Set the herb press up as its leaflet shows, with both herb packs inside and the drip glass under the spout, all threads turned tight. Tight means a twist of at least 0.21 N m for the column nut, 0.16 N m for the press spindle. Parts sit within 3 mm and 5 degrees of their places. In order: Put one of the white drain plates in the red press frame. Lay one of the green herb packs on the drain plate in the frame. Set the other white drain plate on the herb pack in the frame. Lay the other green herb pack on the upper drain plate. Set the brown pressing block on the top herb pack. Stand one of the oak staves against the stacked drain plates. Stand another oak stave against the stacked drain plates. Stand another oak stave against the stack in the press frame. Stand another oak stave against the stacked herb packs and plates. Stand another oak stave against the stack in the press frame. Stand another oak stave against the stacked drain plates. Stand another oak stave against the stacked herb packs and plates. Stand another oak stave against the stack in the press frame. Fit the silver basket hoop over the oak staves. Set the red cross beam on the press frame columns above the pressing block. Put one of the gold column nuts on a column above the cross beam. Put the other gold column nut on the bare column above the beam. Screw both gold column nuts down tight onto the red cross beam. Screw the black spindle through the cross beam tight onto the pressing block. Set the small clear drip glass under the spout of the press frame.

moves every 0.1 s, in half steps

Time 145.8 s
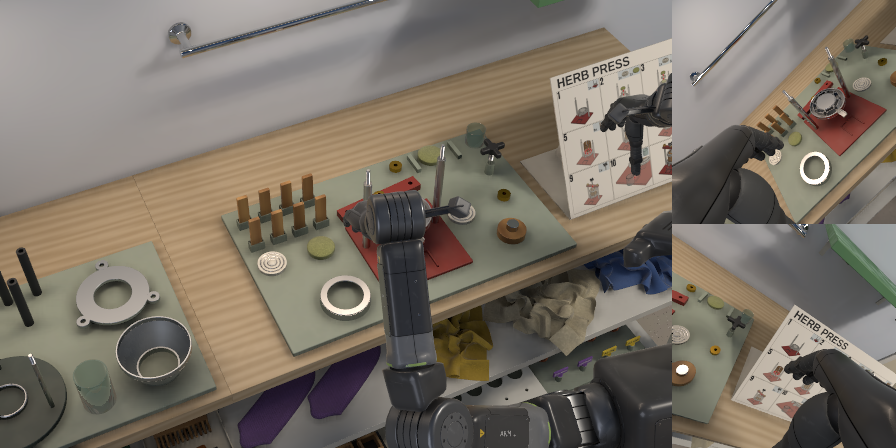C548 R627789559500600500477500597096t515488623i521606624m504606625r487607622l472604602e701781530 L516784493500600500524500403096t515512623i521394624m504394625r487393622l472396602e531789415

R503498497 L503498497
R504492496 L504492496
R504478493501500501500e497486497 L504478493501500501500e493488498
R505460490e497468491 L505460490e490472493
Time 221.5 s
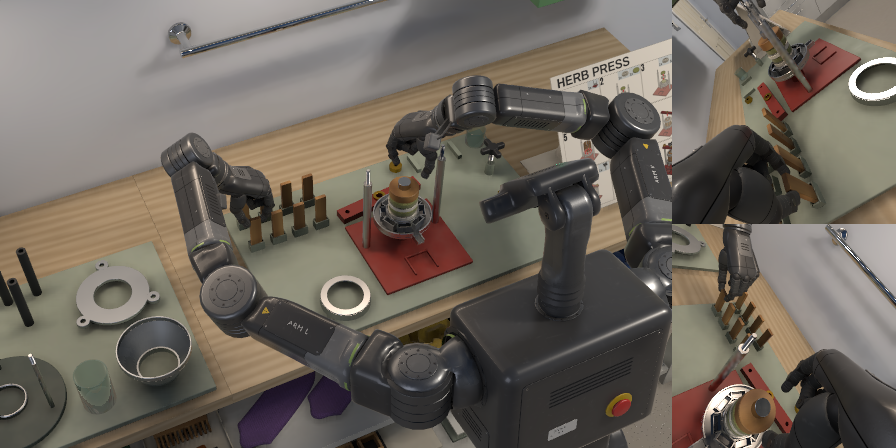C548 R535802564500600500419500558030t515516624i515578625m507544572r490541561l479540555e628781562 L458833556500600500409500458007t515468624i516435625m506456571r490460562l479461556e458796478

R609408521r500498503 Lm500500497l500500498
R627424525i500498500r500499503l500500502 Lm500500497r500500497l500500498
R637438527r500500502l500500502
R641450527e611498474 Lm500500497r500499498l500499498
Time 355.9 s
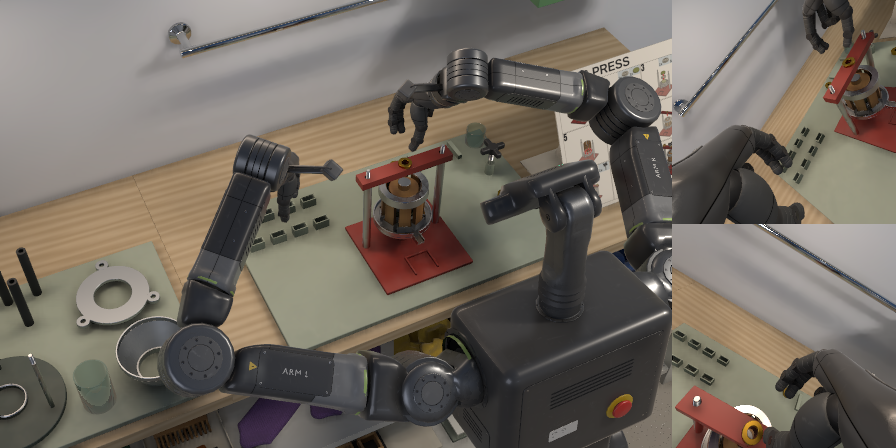C548 R530792571485598488456504590040t515519624i523575626m507574626r490540566l479539559e624770560 L477785522500600500491500400040t515480625i523425625m506426625r490460566l479461560e450766430

R500574612510482493500
R499586607510478492500e496548509
R500594601510478492500e492548507
R500602592510478492500e487552505
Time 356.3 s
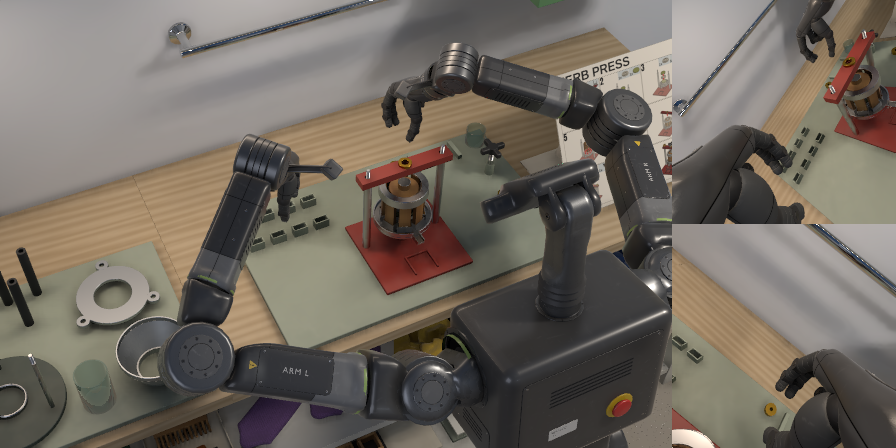C548 R530807592492599491445503583040t515519624i523575626m507574626r490540566l479539559e623779562 L477786523500600500491500400040t515480625i523425625m506426625r490460566l479461560e450766430

R500612581511478494500e484558506
R500618568511480494500
R501624551510482493500
R501610531509486495500
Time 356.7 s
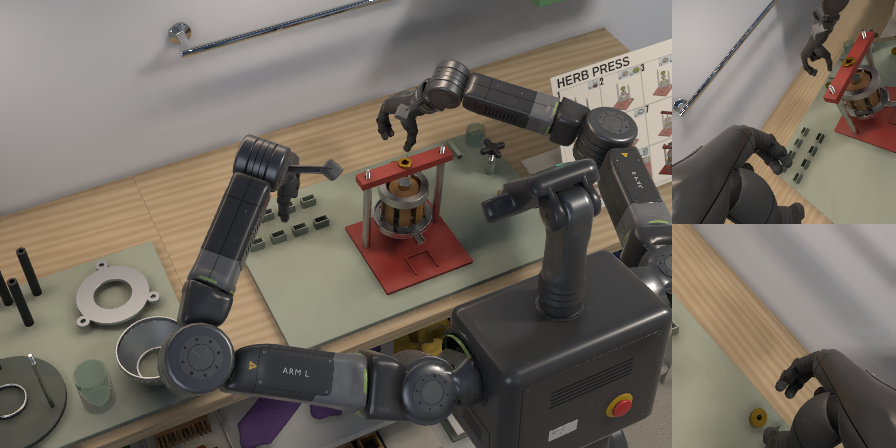C548 R530831609499600497433501574040t515519624i523575626m507574626r490540566l479539559e620790562 L477786522500600500491500400040t515480625i523425625m506426625r490460566l479461560e450766430

R502586514505492498500
R503554503503496499500
R503522499502498501500
R501504498
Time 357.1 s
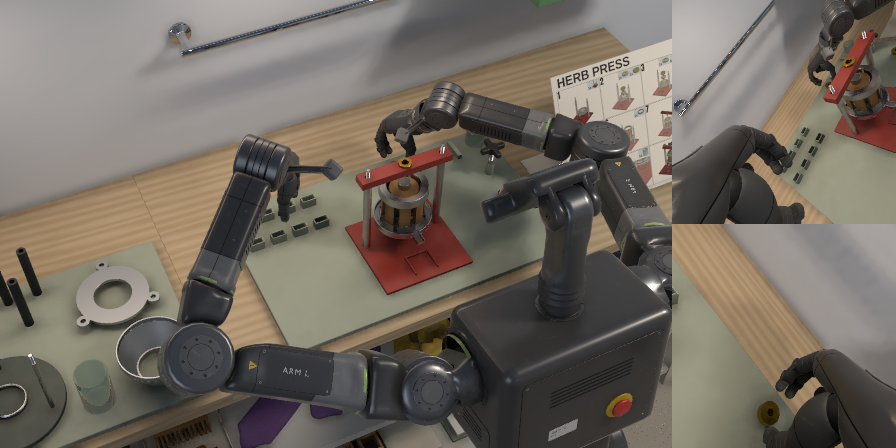C548 R530844611500600500429501571040t515519624i523575626m507574626r490540566l479539559e619797562 L477786522500600500491500400040t515480625i523425625m506426625r490460566l479461560e450766430

hold
hold
R503512499t500505500i500494500m500494500
R503524499
R504528500i500494500m500494500
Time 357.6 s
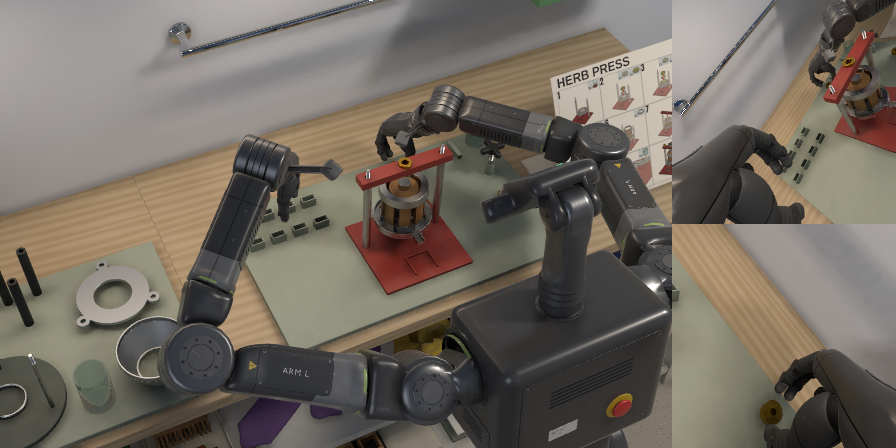C548 R530847611500600500429500571032t515523624i523570626m507570626r490540566l479539559e619798562 L477786522500600500491500400040t515480625i523425625m506426625r490460566l479461560e450766430

R503520499t500504500i500494500m500494500e498504499
R503510499i500494500m500494500
R503502499t500504500i500494500m500494500
Rt500499500i500494500m500494500
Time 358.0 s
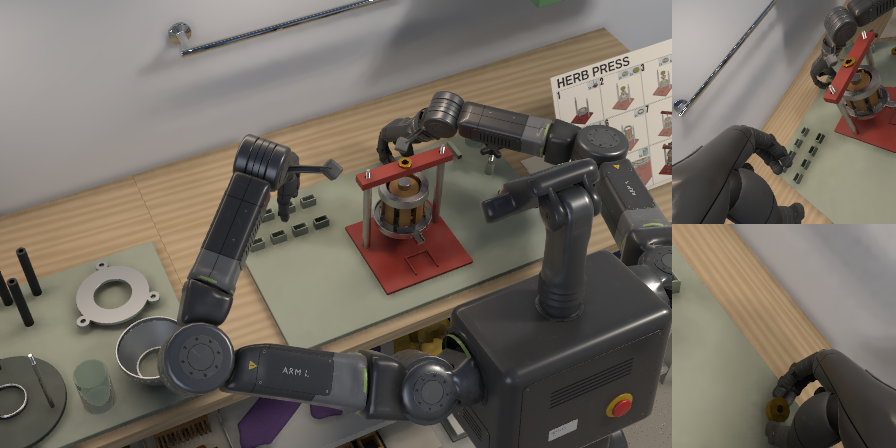C548 R530850611500600500429500571023t515525624i524564626m507563626r490540566l479539559e619799562 L477786522500600500491500400040t515480625i523425625m506426625r490460566l479461560e450766430

Rt500501499i500498499m499499499
Rt500506499i500497499m499498499r500500499
Rt501512497i499497498m499498498r500500497l501500497
Rt501511498m500497499
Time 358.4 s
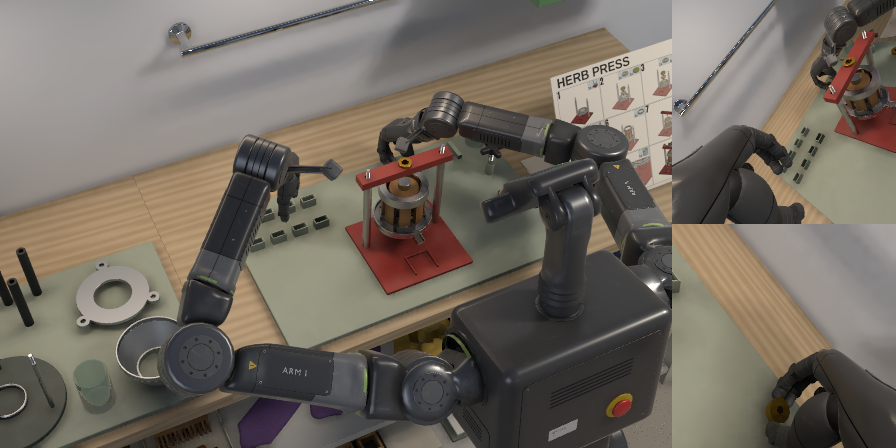C548 R530850611500600500429500571021t515526624i524563626m506562625r490540565l479539559e619799562 L477786522500600500491500400040t515480625i523425625m506426625r490460566l479461560e450766430

Ri499495498m500496498r500500497
Rt501508499r500500497l501500498
Rl500500498
Rm500496499r500500497l500500498
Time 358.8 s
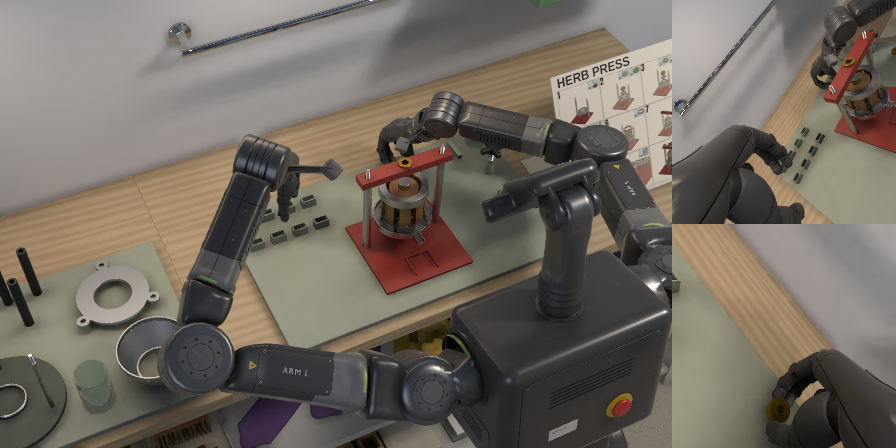C548 R530850611500600500429500571021t515526624i524563625m506562625r490540562l479539556e619799562 L477786522500600500491500400040t515480625i523425625m506426625r490460566l479461560e450766430

Rt500509498i499495499r500500497l500500498
hold
R503494499r500501497l500501498
R503486499
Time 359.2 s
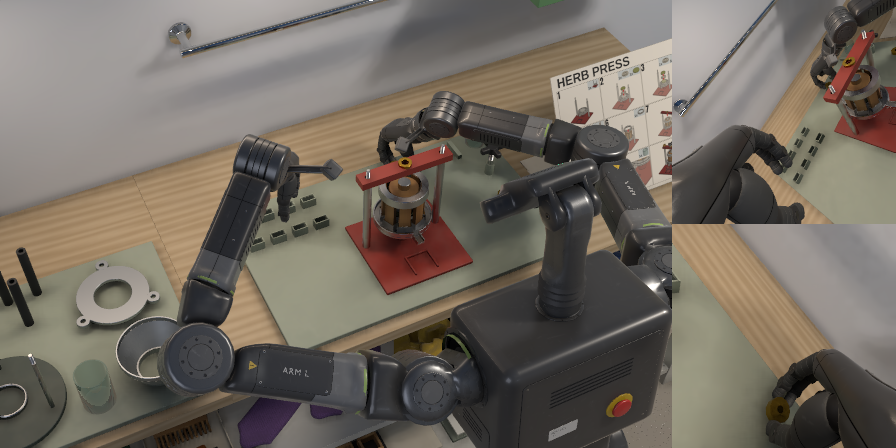C548 R530850611500600500429500571021t515526624i524563625m506562625r490540558l479540553e619799562 L477786522500600500491500400040t515480625i523425625m506426625r490460566l479461560e450766430

R503476499
R501464498500498500500t501509498r499501499l500501499
R501442494500496500500
R498414486500492500500
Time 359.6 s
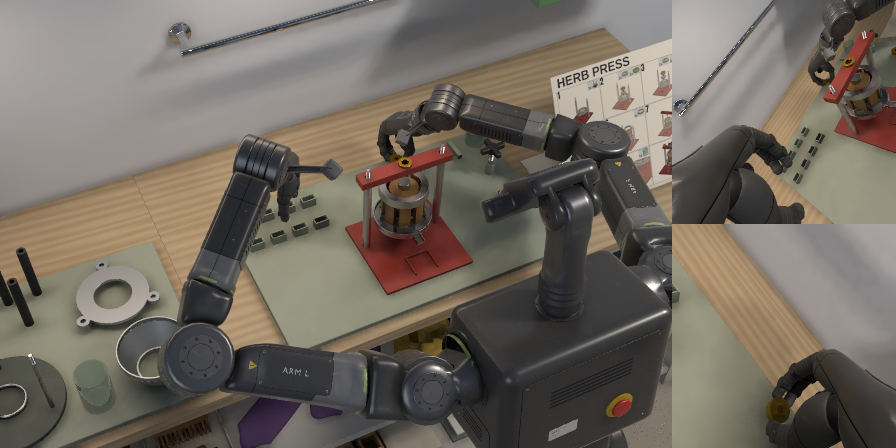C548 R530843611500600500429500570021t515526624i524563625m506562625r490541557l478541552e620796562 L477786522500600500491500400040t515480625i523425625m506426625r490460566l479461560e450766430

R495388473500488500500r500502499l500501499
R488374455500486500500e498438499
R482374434500484500500e493436497
R476384417500482500500e492442494
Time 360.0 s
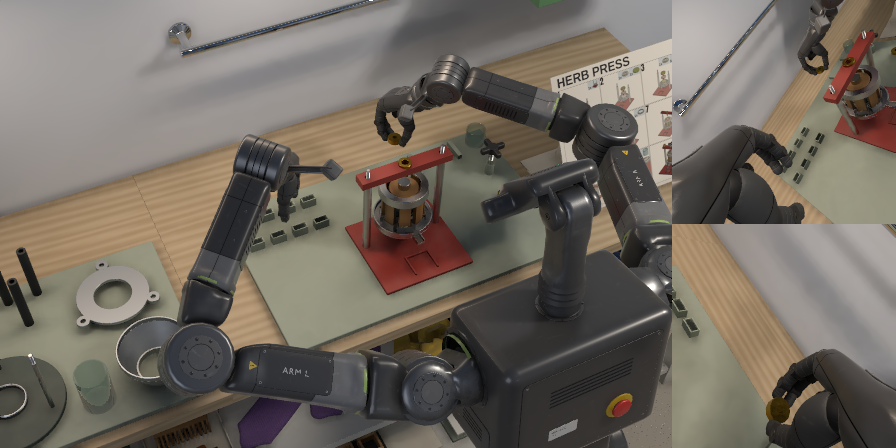C548 R528824605500600500424500565021t515526624i524563625m506562625r490543556l478542551e620785562 L477786522500600500491500400040t515480625i523425625m506426625r490460566l479461560e450766430

R470396401500480500500e488450492
R469414389498480499500e482456492
R465424383498480499500e476458489
R463430378500482500500
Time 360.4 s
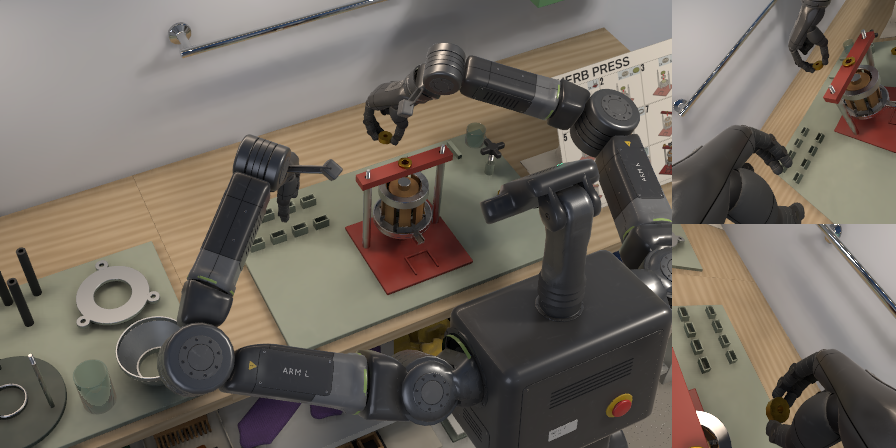C548 R521803583500600500415500553021t515526624i524563625m506562625r490543556l478542551e617776561 L477786522500600500491500400040t515480625i523425625m506426625r490460566l479461560e450766430

R464436376500484500500
R465444379498486499500
R471460399498488499500
R481482430499492502500
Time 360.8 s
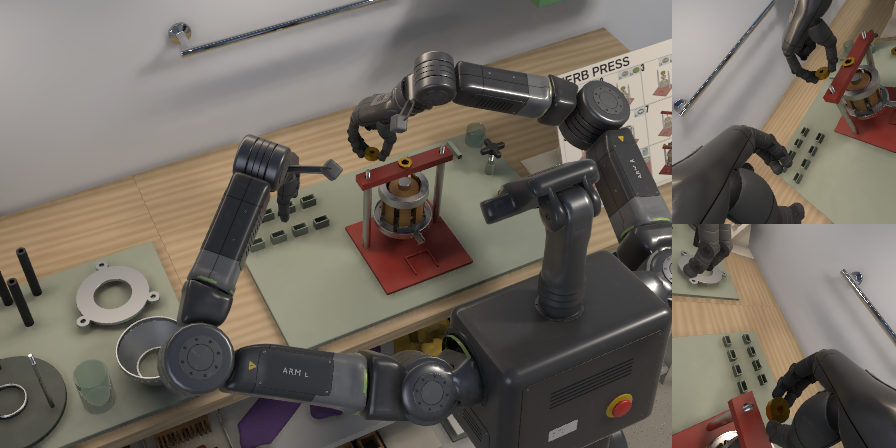C548 R514794562501600500411500545021t515526624i524563625m506562625r490543556l478542551e610769557 L477786522500600500491500400040t515480625i523425625m506426625r490460566l479461560e450765430

R492498464499496502500
R500502487
R502500496
hold
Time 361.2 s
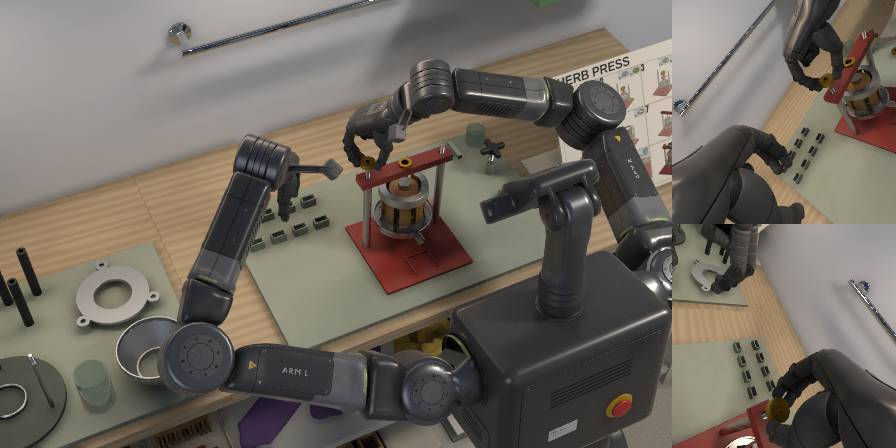C548 R512793555500600500409500542021t515526624i524563625m506562625r490543556l478542551e609769557 L477786523500600500491500400040t515480625i523425625m506426625r490460566l479461560e450765430

hold
R503500499
R503504499
R504508502
R504510502
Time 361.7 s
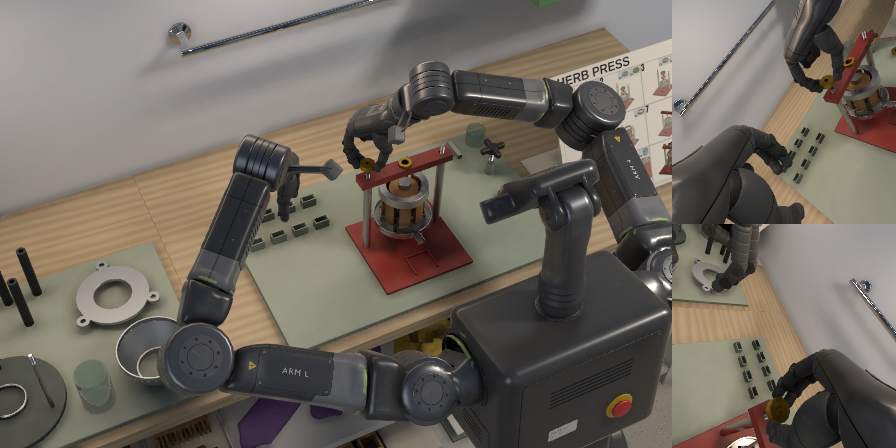C548 R512794555500600500409500542021t515526624i524563625m506562625r490543556l478542551e609770557 L477786522500600500491500400040t515480625i523425625m506426625r490460566l479461560e450765430

R504510502
R503510499e502500501
R503510499
R503510499
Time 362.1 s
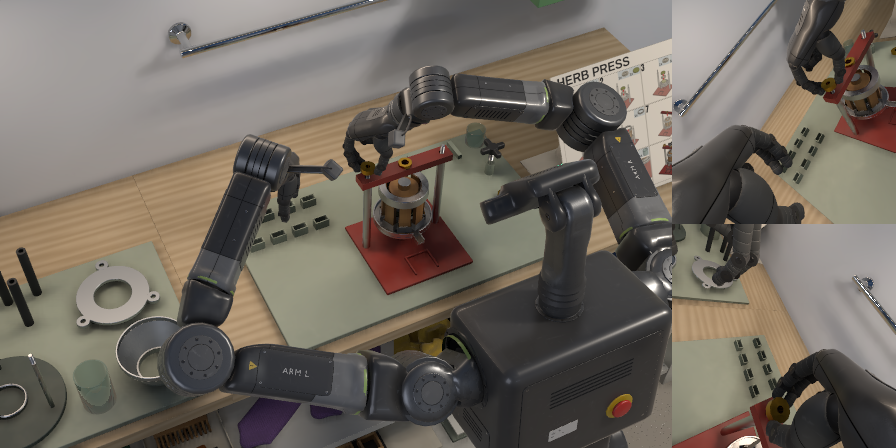C548 R512797555500600500409500542021t515526624i524563625m506561625r490543556l478542551e609770558 L477786522500600500491500400040t515480625i523425625m506426625r490460566l479461560e450766430

R503508499
R503508499
hold
R503500499
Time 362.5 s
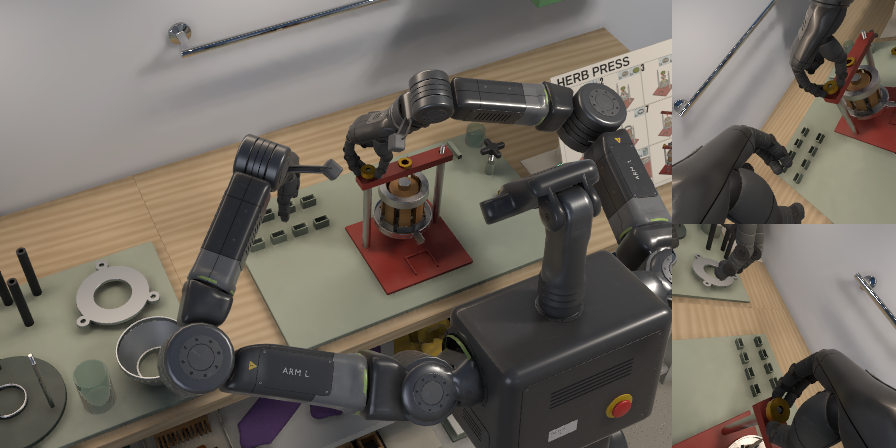C548 R512798555500600500409500542021t515526624i523563625m506561625r490543556l478542551e610771558 L477786522500600500491500400040t515480625i523425625m506426625r490460566l479461560e450766430

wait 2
Rt501506498i499497499m500498499
Rt500501500i500499500m500499500
Rt500499500i500501500m500501500
Rt500499500i500502500m500502500
Rt500499500i500502500m500503500
Rt500498500i500503500m500503500
Rt500494500i500508500m500509500r500499502l500499501
Rt500493500i500509500m500510500r500496504l501497503
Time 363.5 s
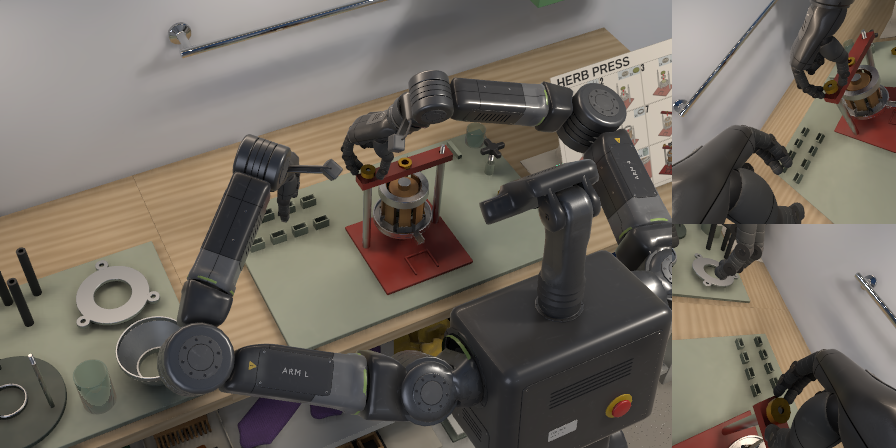C548 R512799555500600500409500542033t515521624i524569625m506569625r490542557l478542551e610771558 L477786522500600500491500400040t515480625i523425625m506426625r490460566l479461560e450766430

Rt500497500r500499505l500498504
Rr500499503l501499506
Rr500501505
Rl501499504
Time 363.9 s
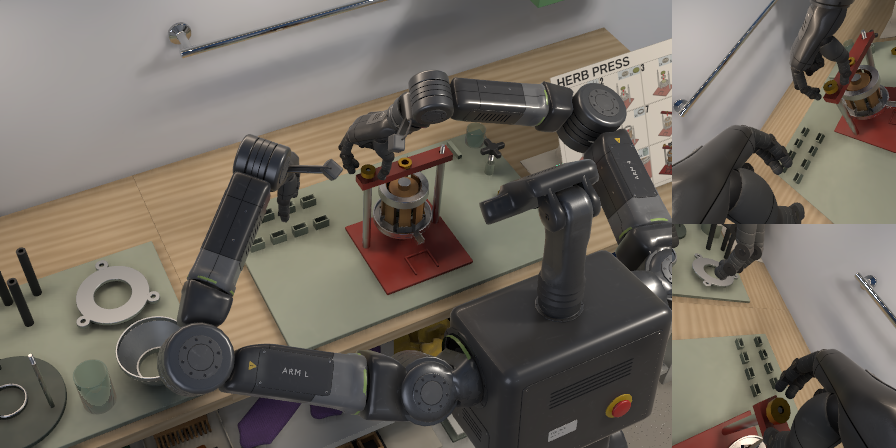C548 R512799555500600500409500542040t515519624i524574625m506574625r490541563l479540557e610771558 L477786522500600500491500400040t515480625i523425625m506426625r490460566l479461560e450766430

Rl500500502
Rr500500502
Rl500500501
Rr500499501
Rr500499501
R503496499
R503488499
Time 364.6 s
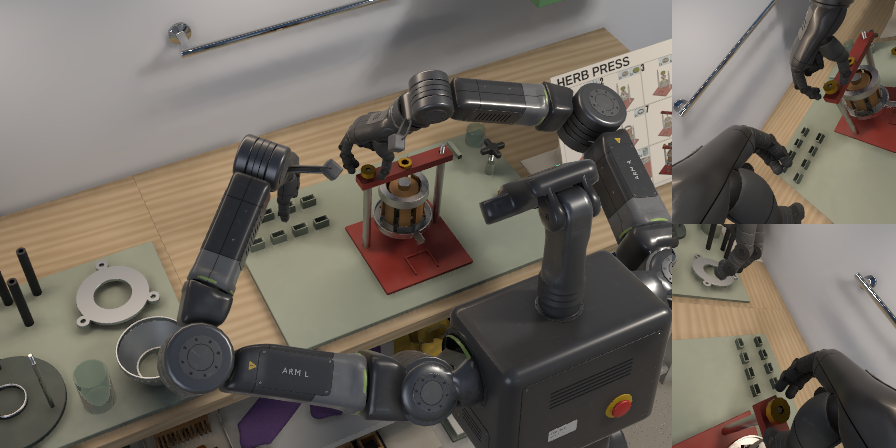C548 R512799555500600500409500542040t515519624i524574625m506574625r490540566l478539560e610771558 L477786522500600500491500400040t515480625i523425625m506426625r490460566l479461560e450766430

R504470500
R517458506
R552460521500504500500
R592476540500508500500
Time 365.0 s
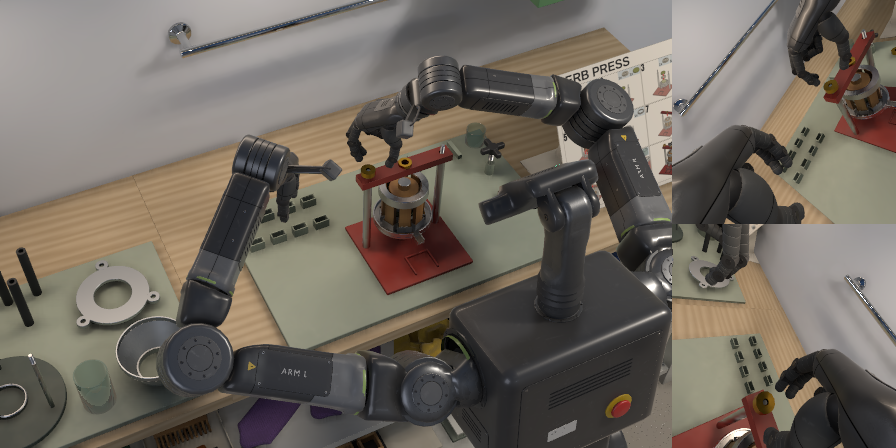C548 R515792557500600500410500543040t515519624i524574625m506574625r490540566l478539560e612769558 L477786522500600500491500400040t515480625i523425625m506426625r490460566l479461560e450766430

R619488552500510500500e607506516
R631496560500510500500e616512511
R633500561500512500500e617516503
R634504559500514500500e616522496
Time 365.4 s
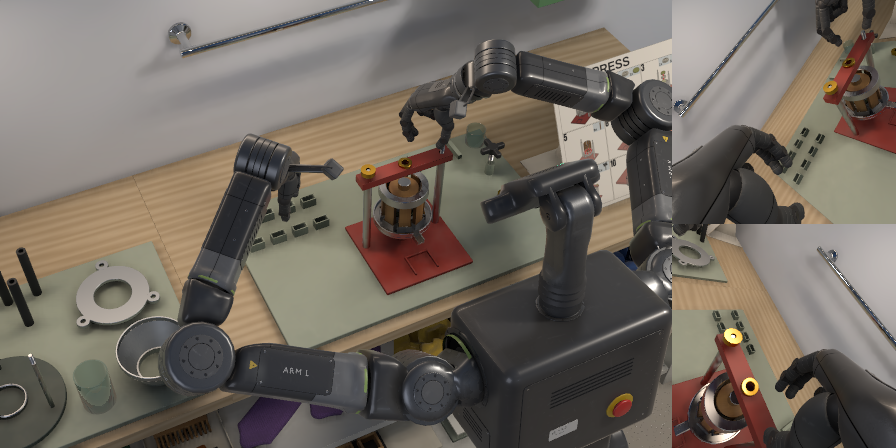C548 R543791570499600500414499551040t515519624i524574625m506574625r490540566l478539560e635771560 L477785523500600500491500400040t515480625i523425625m506426625r490460566l479461560e450765430

R632512558499514497500e615530489
R628524556499514497500e612532481
R624542556500514500500
R615566552500516500500
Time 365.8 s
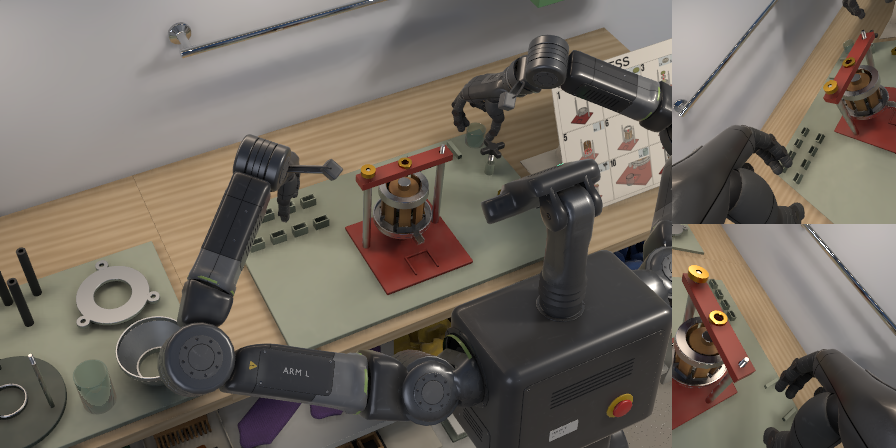C548 R567798581499600500419499559040t515519624i524574625m506574625r490540566l478539560e657778557 L477786522500600500491500400040t515480625i523425625m506426625r490460566l479461560e450765430

R598588545500514500500
R583608535499514497500
R563624526499514497500
R545628518500514500500e548544471
